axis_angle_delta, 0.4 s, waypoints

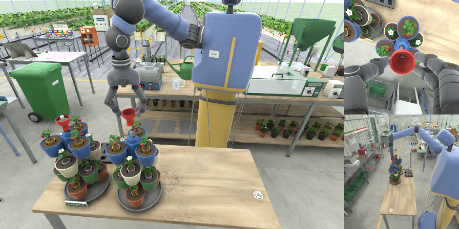R 841 -278 524, 0 0 -100, -51 86 0, 50, tips 0 -37 176, 15 36 178, -15 36 178. Base. Camera 1351 80 895, -79 -28 -54, -33 94 1

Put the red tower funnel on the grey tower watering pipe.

position: -0.2 -0.1 -1.7; rotation: 0.97 0.26 0.00 0.2; gripper: 3.5; thumb: 0.0 0.9 -0.2; index: 0.0 -0.6 -0.1; middle: 0.0 -0.7 -0.1
base: 0.0 0.0 0.0
